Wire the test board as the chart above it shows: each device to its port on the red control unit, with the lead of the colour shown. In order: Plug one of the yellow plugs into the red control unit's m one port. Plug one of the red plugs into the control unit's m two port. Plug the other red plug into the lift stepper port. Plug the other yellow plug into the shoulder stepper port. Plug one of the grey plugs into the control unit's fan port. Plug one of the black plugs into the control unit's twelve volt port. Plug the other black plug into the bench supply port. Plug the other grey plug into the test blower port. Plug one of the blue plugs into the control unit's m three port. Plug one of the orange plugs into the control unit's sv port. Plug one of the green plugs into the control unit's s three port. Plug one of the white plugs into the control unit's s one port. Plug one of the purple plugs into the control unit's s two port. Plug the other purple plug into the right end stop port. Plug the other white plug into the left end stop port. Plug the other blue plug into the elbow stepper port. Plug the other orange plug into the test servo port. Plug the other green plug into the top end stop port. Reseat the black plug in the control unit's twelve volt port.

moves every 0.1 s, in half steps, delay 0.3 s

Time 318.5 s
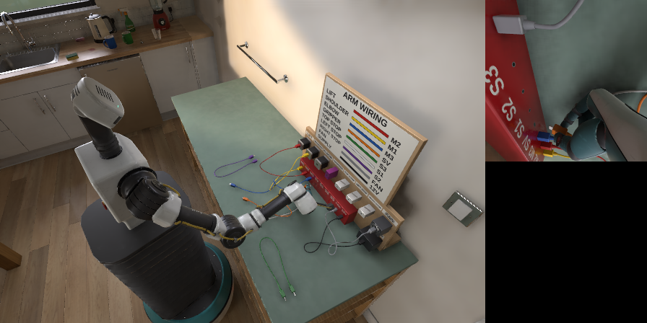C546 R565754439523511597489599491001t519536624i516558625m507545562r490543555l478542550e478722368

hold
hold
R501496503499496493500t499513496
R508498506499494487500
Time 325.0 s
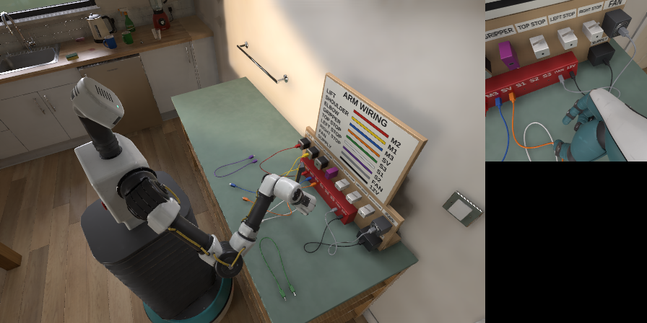C546 R547727400487588546594526478014t515526624i515568625m506543574r490541566l479539559e475721340

R464506461455466479500
R462508460453468478500
R462512460452470480500
R461516458451470483500
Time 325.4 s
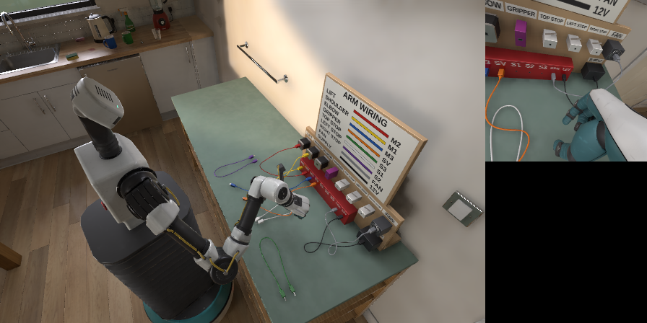C546 R541728391494598518600508494014t515526624i515568625m506543574r490541566l479539559e469724338

R461520458450470485500
R460524455447472486500
R461526458449474487500
R464528461453478489500
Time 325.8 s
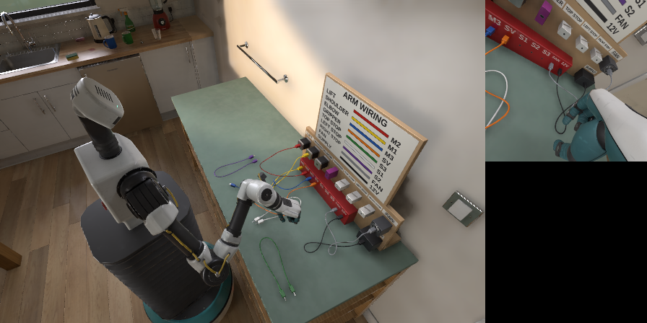C546 R534732381506598483599496516014t515526624i515568625m506543574r490541566l479539559e459731339

R470526468460482492500
R481518479472488495500
R489510489484494497500
hold
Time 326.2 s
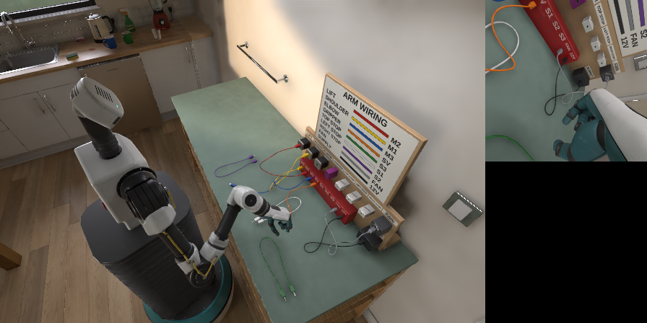C546 R526738371520585451594498535014t515526624i515568625m506543574r490541566l479539559e444737341

hold
R499498502
hold
hold
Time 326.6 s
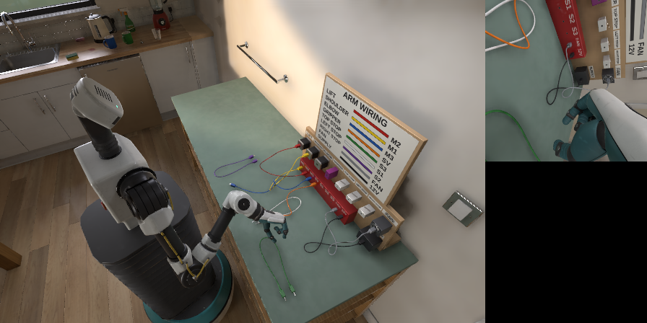C546 R525739369523581445593500538014t515526624i515568625m506543574r490541566l479539559e441738341

B499495500
B497487500
B494479500
B492472500
B491465499
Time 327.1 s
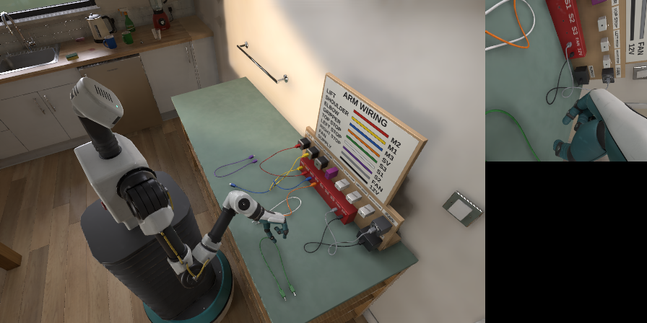C546 R526739367522581445593500538014t515526624i515568625m506543574r490541566l479539559e442738338

B490462499
B489460500
B490461500
B491463499
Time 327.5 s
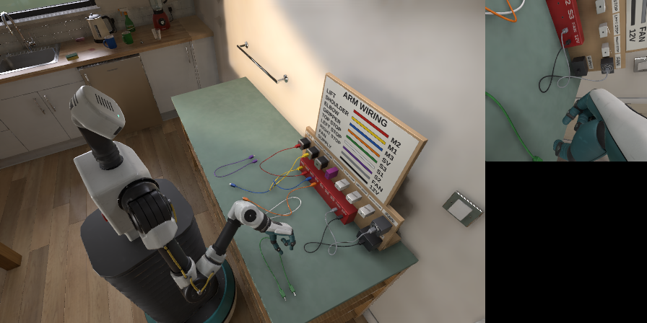C546 R532739353522581446593500538014t515526624i515568625m506543574r490541566l479539559e448738325

B492469499
B493476500
B495483500
hold
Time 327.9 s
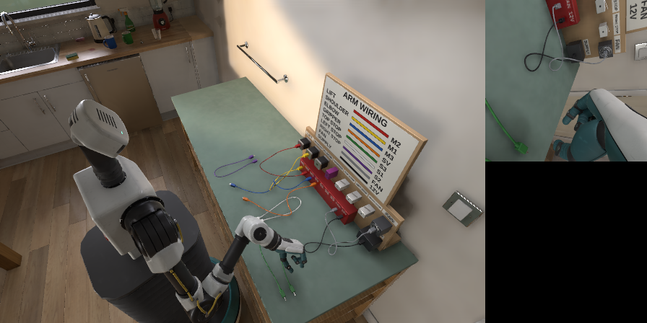C546 R539739337522581446593500538014t515526624i515568625m506543574r490541566l479539559e454738311

hold
hold
hold
hold
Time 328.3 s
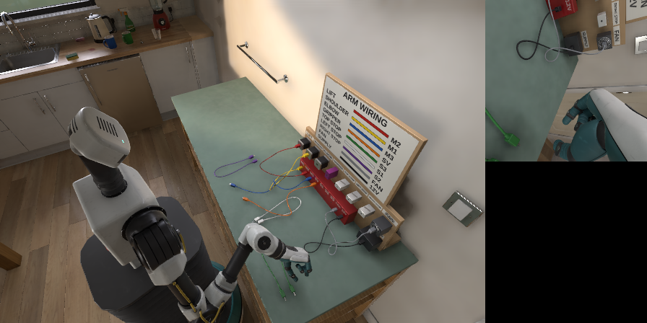C546 R540739333522581446593500537014t515526624i515568625m506543574r490541566l479539559e456739307

hold
hold
hold
hold
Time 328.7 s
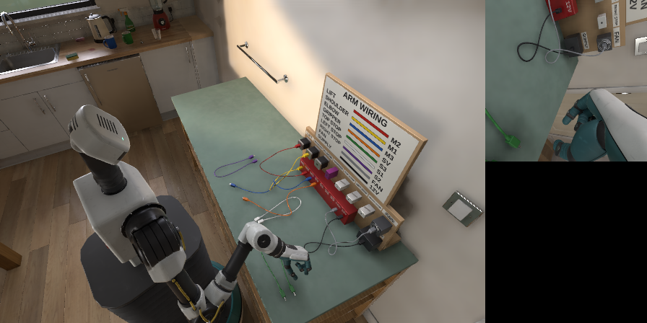C546 R540739334522581446593500537014t515526624i515568625m506543574r490541566l479539559e456738306

R487502499
R474512494500498500500
R452524484
R437534480500496500500
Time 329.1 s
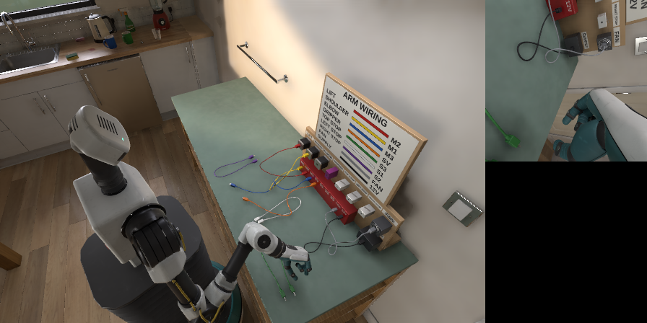C546 R539739334522581445593500537014t515526624i515568625m506543574r490541566l479539559e455738306

R434544481
R443552485500498500500
R465556490500498500500
R485556494
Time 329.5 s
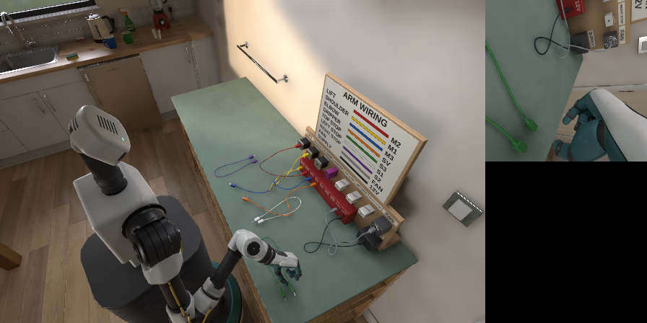C546 R527748330524581446592500540014t515526624i515568625m506543574r490541566l479539559e440738300

R497548497
R501534498
R503522499
R500512500
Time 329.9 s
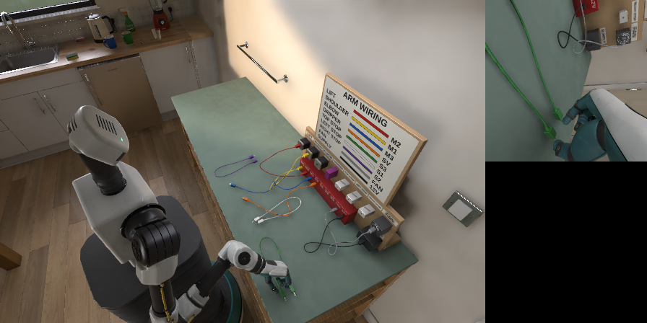C546 R524759328524581446592500540014t515526624i515568625m506543574r490541566l479539559e430737297

R500504500
hold
hold
hold
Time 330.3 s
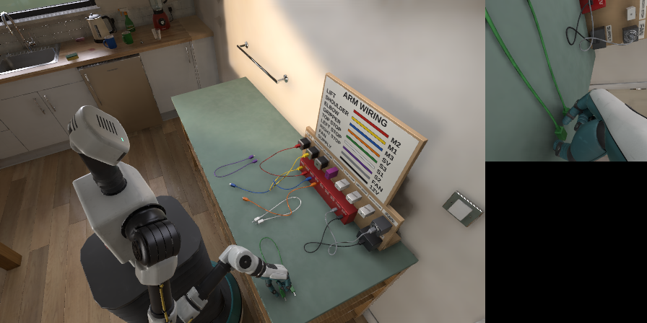C546 R524762328524581446592500540014t515526624i515568625m506543574r490541566l479539559e429736296

hold
hold
R502498505
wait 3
R499498502t500505500i500495500
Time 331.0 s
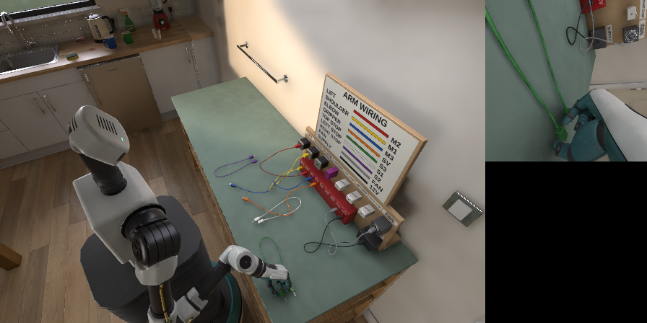C546 R524762328524581446591500540014t515526624i515568625m506543574r490541566l479539559e430736296

R498498499
Ri500495500
Rt500504500i500495500
Rt500504500i500495500
Rt500504500i501495500
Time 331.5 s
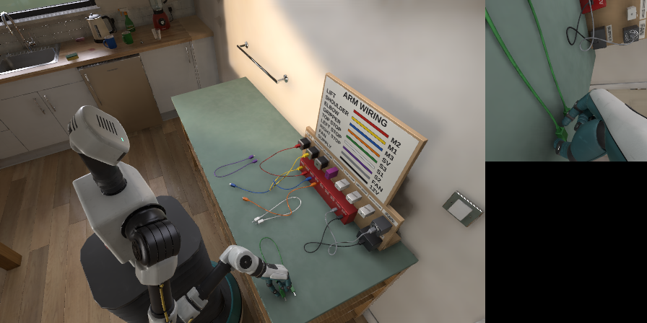C546 R524762327524581446592500540008t515531624i515564625m506543574r490541566l479539559e430736296

Rt500504500i501494500
Rt500501500i500498500
Rt501511496i502487495m500500499r500500499l500501499
Rt502523491i504477489m500500497r500500497l500500498
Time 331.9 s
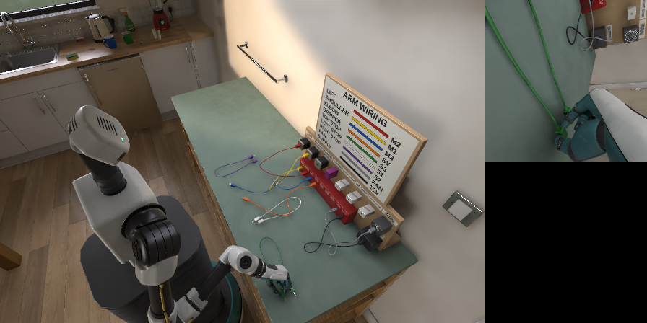C546 R524762327524581446591500540003t515534624i516560626m506543574r490541566l479539559e430736296

Rt503526489i505475488l501500497
Rt502518493i502483493m500500497r500500497l501500497
Rt504519493i501482492m500500497r500500497
R501496503t504513496i502488496m500500497l500500498
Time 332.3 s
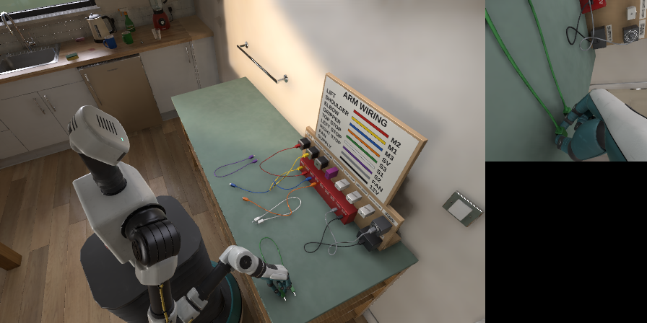C546 R524761327524581446591499540000t514535624i518557625m506544572r490541564l479539558e430736296

R499488502m500500497r500500497l500500498
R498472504497500501500m500500497l500500498
R497450503497498501500m500500497r500501497l500501498
R492432503495492507500
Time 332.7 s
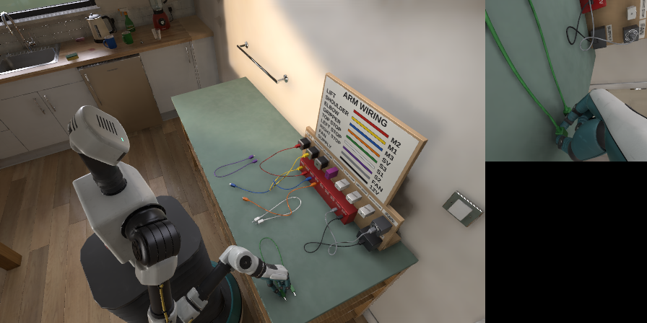C546 R524761327524581446592500540001t515535624i516557625m506544568r490541560l479539555e430736295

R486424503491484516500i502487495m500500497r500501498l500501498
R482426506485474526500t502514495i502486494r500501498
R486436513482466533500m500501498l500501499
R495450522480458537500t503518494i503483493
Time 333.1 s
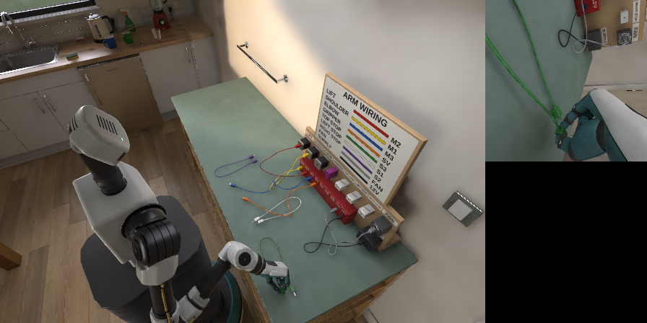C546 R523751327523580445590504544001t515535624i516558626m506544565r490541558l479540553e436736294

R507462529481454540500t503521492i504480492m500501499r499501499l500501499
R516472535484450539500t503523490i504478490
R520482539489448537500t504525489i502474487
R521488543492448534500t506527488i499472485
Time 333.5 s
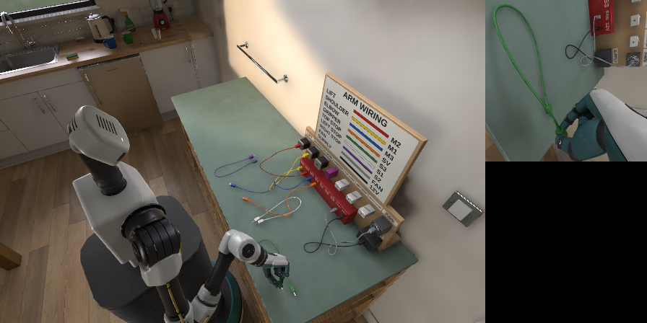C546 R521740330520578441572529563001t515535624i517557625m506545563r490542556l478541551e455733292

R522492546495446533500t509527488
R524494551500444530500i505472486
R527496550504444528500i505473486
R528498553509444525500
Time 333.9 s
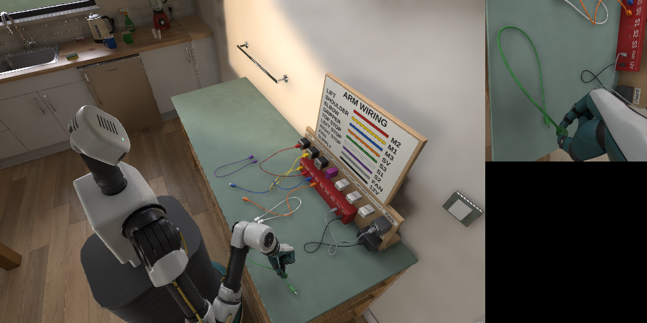C546 R526736337521579442535549580000t513536624i516557625m507545563r489543556l478541551e473726292

R527498555511442524500
R528498557515442521500
R527500559520442519500
R527500559524444515500
